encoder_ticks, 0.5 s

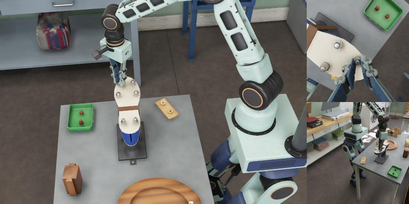R joints 47 29 25 96 -15 58 115, 478 -239 221, 0 0 -100, 75 -66 0, 15. Torso joints 382. Base. Camera 447 863 1267, -6 -68 -73, -99 10 -2
2583,2380,2337,3136,1883,2713,3354,15,382,0,0,2048

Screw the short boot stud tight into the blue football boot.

2557,2373,2302,3138,1905,2703,3477,10,382,0,0,2048
